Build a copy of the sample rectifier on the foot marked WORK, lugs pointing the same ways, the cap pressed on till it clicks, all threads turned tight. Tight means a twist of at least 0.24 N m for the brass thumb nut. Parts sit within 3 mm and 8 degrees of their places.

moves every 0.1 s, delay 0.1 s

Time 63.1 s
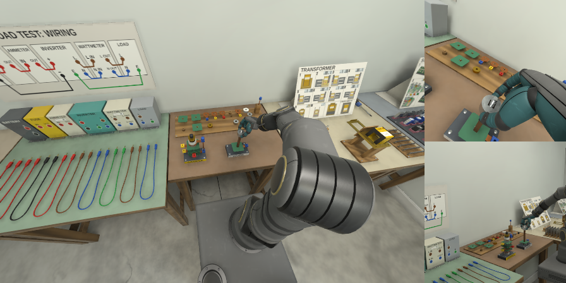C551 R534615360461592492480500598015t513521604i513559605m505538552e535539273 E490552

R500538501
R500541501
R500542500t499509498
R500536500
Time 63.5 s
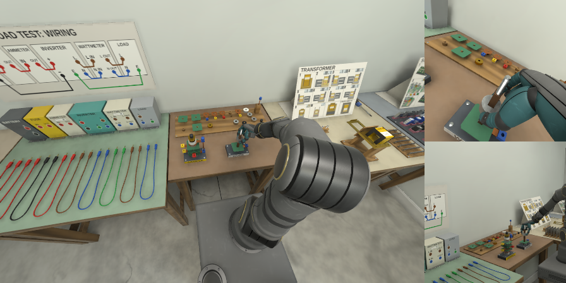C551 R534627360461592492480500598015t513521604i513559605m505538552e539539280 E490552

R500528500
R501517500
hold
hold
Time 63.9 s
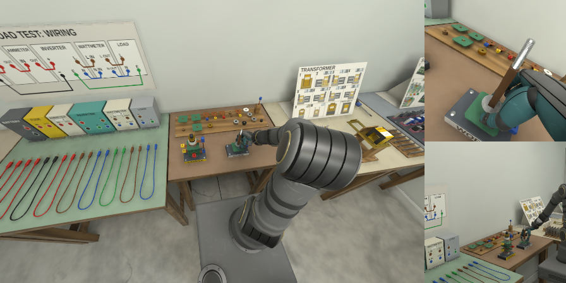C551 R534636360461592492480500598015t512521604i513559605m505538552e541540285 E490552

hold
hold
R500500501t501505499i501495499
Rt501500500i500499500
Rt500499500i500501500
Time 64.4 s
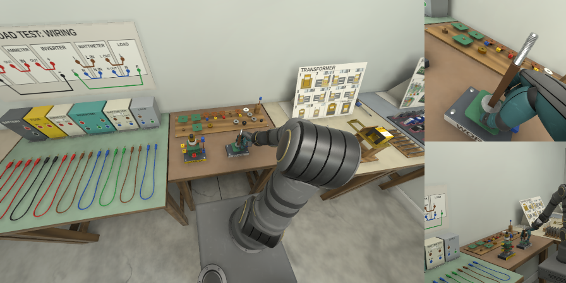C551 R534636360461592492481500598016t512520604i513560605m505538552e541540285 E490552

Rt500498500i500502500
Rt500498500i500502500
Rt500497500i500503500
Rt500489500i500509500m500499504
Rt500481499i500514500m500498506
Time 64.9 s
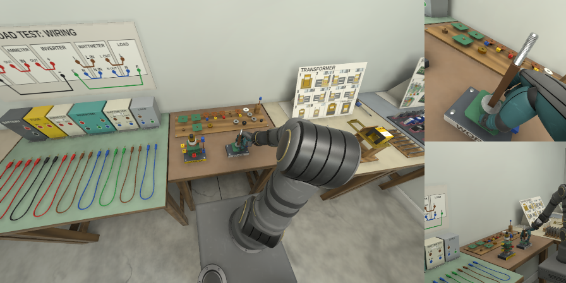C551 R534636360461592492480500598020t512518604i513563605m505538552e541540285 E490552

Rt500474498i499518500m500499507
Rt501479499i500515500m500500505
Rt500489500i500510500m500501504
Ri500506499m500500503
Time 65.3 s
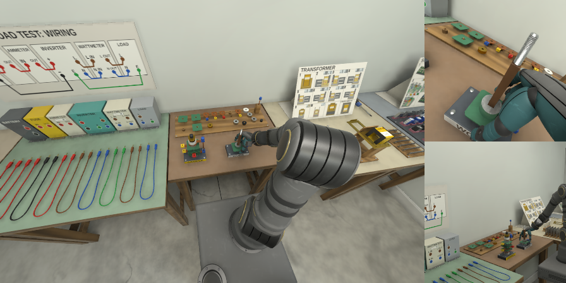C551 R534636360461592492480500598055t513492604i513583605m505536560e541540285 E490552

hold
hold
hold
hold
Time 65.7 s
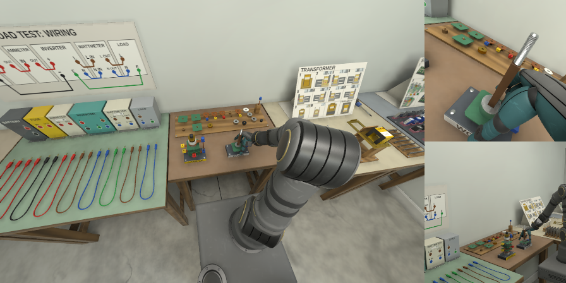C551 R534636360461592492480500598056t513491604i513584605m505536562e541540285 E490552

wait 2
R506497503
R517491509
R524487523
R525487542500501500500
R519491558
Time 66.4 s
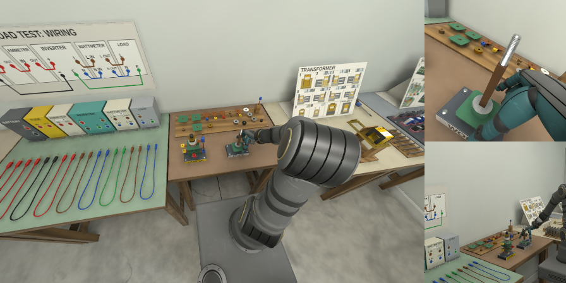C551 R539633364461592492480500598056t513491604i513584605m505536562e543541289 E490552

R510497568500502500500e519519544
R504501572
R500504574
R500506574
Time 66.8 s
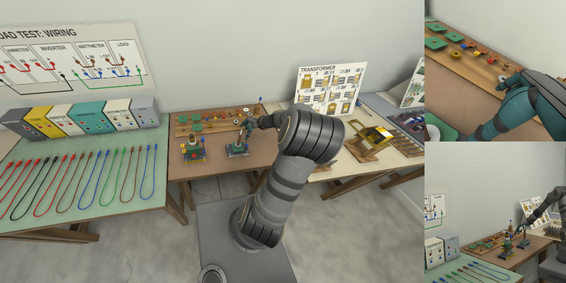C551 R542632385461592492482501598056t513491604i513584605m505536562e549549304 E490552

R502507574501502500500
R506507573
R510507572
R512506565
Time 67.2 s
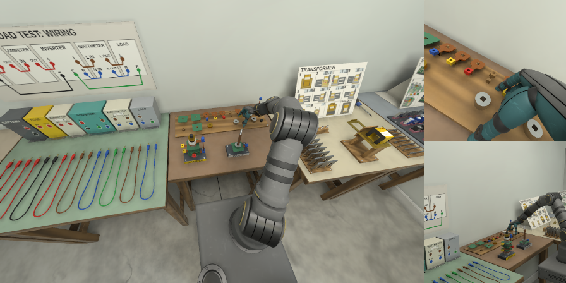C551 R543634409461592492483501599056t513491604i513584605m505536562e551563320 E490552

R511506553
R507504537
R504503520
hold
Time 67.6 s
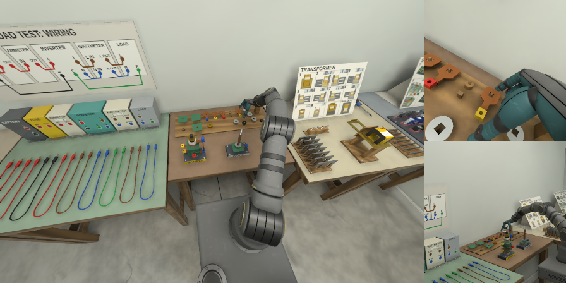C551 R547636426461592493483501599056t513491604i513584605m505536562e552579330 E490552

hold
hold
hold
R494505504
R489511507
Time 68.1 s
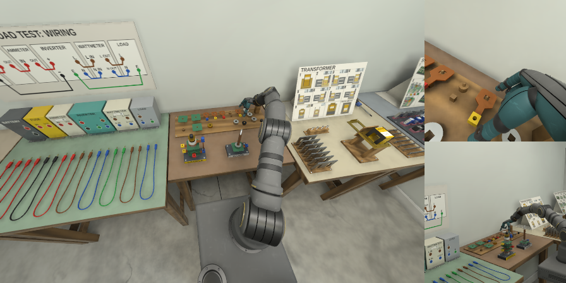C551 R547637427461592494483500599056t513491604i513584605m505536562e551580331 E490552

R489518508
R493521505
R497517502
hold
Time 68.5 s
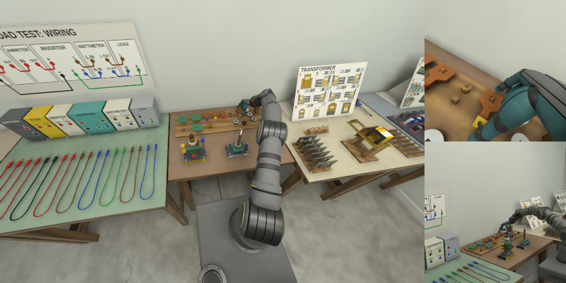C551 R544642429461592493483500599056t513491604i513584605m505536562e551584333 E490552

R500503500500501499500
hold
hold
R500499500500500500500
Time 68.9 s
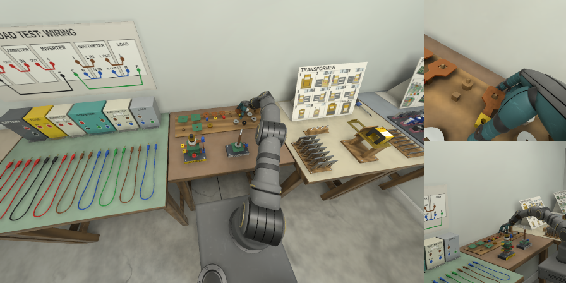C551 R544644429462592494484500599056t513491604i513584605m505536562e550584333 E490552

Rt500507501i500497500
Ri500497500
Rt500507501i500498500
Rt500502501i500502500
